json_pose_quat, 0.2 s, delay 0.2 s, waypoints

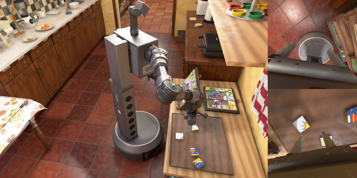R 72 -598 792, 0 0 -100, -69 -72 0, 63. L 295 116 644, 0 0 -100, 0 -100 0, 110. Base. Camera -652 -1136 1826, 39 68 -63, 83 -55 -7
{"right": {"position": [0.072, -0.598, 0.792], "rotation": [0.000, 0.928, -0.373, 0.001], "gripper": 0.063}, "left": {"position": [0.295, 0.116, 0.644], "rotation": [0.000, 1.000, 0.000, 0.000], "gripper": 0.110}, "base": [0.000, 0.000, 0.000]}

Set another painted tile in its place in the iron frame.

{"right": {"position": [-0.006, -0.593, 0.779], "rotation": [0.000, 0.929, -0.369, 0.001]}, "left": {"position": [0.295, 0.116, 0.643]}, "base": [0.000, 0.000, 0.001]}
